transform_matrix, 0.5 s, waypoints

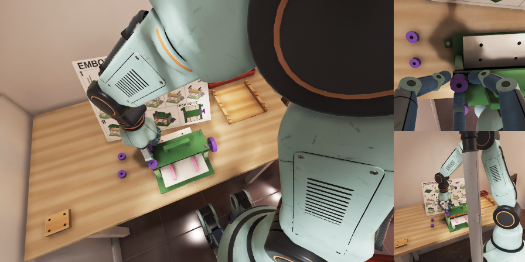R 314 237 129, 0 -1 -100, -55 -84 1, 30, tips 0 -23 147, 19 13 146, -20 11 147. Base. Head -22 60. Camera 39 185 642, 46 -19 -87, -37 -93 0
matrix: 0.838 -0.545 -0.001 0.314 -0.545 -0.838 -0.007 0.237 0.003 0.007 -1.000 0.129; gripper: 0.030; thumb: 0.000 -0.023 0.147; index: 0.019 0.013 0.146; middle: -0.020 0.011 0.147
base: 0.000 0.000 0.000
head: -0.383 1.048

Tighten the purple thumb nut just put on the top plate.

matrix: 0.849 0.528 0.006 0.314 0.528 -0.849 -0.006 0.237 0.002 0.008 -1.000 0.133; gripper: 0.038; thumb: 0.000 -0.027 0.147; index: 0.023 0.013 0.146; middle: -0.024 0.014 0.147
head: -0.382 1.046
